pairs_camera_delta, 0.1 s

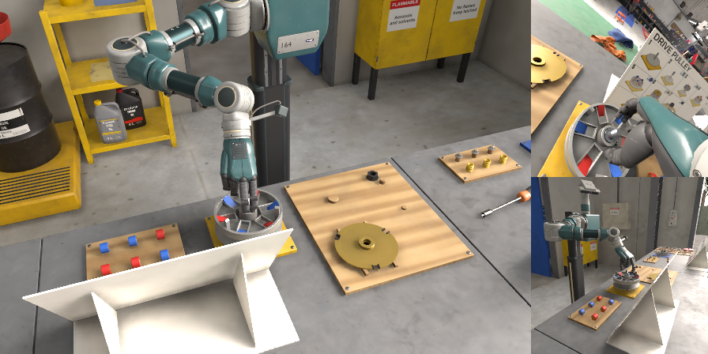R -41 45 1058, 1 79 62, 10 61 -78, 57, tips 15 10 125, 23 82 126, 6 83 126, -10 40 62, -21 40 56. Base. Camera 1670, -3 -79 -62

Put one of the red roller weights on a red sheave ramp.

position x=-1 y=-21 z=-17 rotation rx=+0.1 ry=+0.0 rz=+0.0 grip=+1 thumb thumb_x=+0 thumb_y=-1 thumb_z=+0 index index_x=+0 index_y=+0 index_z=+0 middle middle_x=+0 middle_y=+0 middle_z=+0 ring ring_x=+0 ring_y=+1 ring_z=+3 little little_x=+0 little_y=+0 little_z=+2 | base forward=+0 left=+0 turn_left=+0.0
